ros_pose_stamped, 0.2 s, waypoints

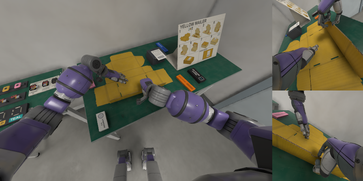R 439 -69 828, 18 4 -98, 97 16 18, 3, tips 18 34 105, 18 60 106, 6 44 67, -10 41 60. L 503 119 807, -12 19 -98, -47 86 22, 20, tips 55 -104 74, 26 -142 99, 5 -137 116, -17 -144 98. Base. Head -4 59. Camera 146 -5 1316, 52 -4 -86, -7 -100 0
right_pose: {position: {x: 0.4392, y: -0.0687, z: 0.8281}, orientation: {x: 0.644, y: 0.760, z: 0.071, w: 0.056}}
right_gripper: {position: 0.0032}
right_thumb: {thumb_x: 0.0176, thumb_y: 0.0339, thumb_z: 0.1049}
right_index: {index_x: 0.0184, index_y: 0.0603, index_z: 0.1060}
right_middle: {middle_x: 0.0065, middle_y: 0.0439, middle_z: 0.0669}
right_ring: {ring_x: -0.0099, ring_y: 0.0412, ring_z: 0.0602}
left_pose: {position: {x: 0.5030, y: 0.1193, z: 0.8067}, orientation: {x: 0.247, y: -0.963, z: -0.105, w: 0.034}}
left_gripper: {position: 0.0204}
left_thumb: {thumb_x: 0.0555, thumb_y: -0.1038, thumb_z: 0.0744}
left_index: {index_x: 0.0263, index_y: -0.1416, index_z: 0.0991}
left_middle: {middle_x: 0.0051, middle_y: -0.1369, middle_z: 0.1164}
left_ring: {ring_x: -0.0171, ring_y: -0.1436, ring_z: 0.0984}
base: {forward: 0.0000, left: 0.0000, turn_left: 0.000}
head: {pan: -0.069, tilt: 1.028}

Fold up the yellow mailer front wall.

right_pose: {position: {x: 0.4388, y: -0.0687, z: 0.8253}, orientation: {x: 0.639, y: 0.764, z: 0.069, w: 0.055}}
right_gripper: {position: 0.0000}
right_thumb: {thumb_x: 0.0181, thumb_y: 0.0389, thumb_z: 0.1035}
right_index: {index_x: 0.0189, index_y: 0.0563, index_z: 0.1050}
right_middle: {middle_x: 0.0060, middle_y: 0.0439, middle_z: 0.0663}
right_ring: {ring_x: -0.0099, ring_y: 0.0412, ring_z: 0.0596}
left_pose: {position: {x: 0.5435, y: 0.1494, z: 0.8146}, orientation: {x: 0.200, y: -0.971, z: -0.114, w: 0.060}}
left_gripper: {position: 0.0178}
left_thumb: {thumb_x: 0.0558, thumb_y: -0.1038, thumb_z: 0.0743}
left_index: {index_x: 0.0266, index_y: -0.1430, index_z: 0.0968}
left_middle: {middle_x: 0.0040, middle_y: -0.1325, middle_z: 0.1194}
left_ring: {ring_x: -0.0171, ring_y: -0.1443, ring_z: 0.0974}
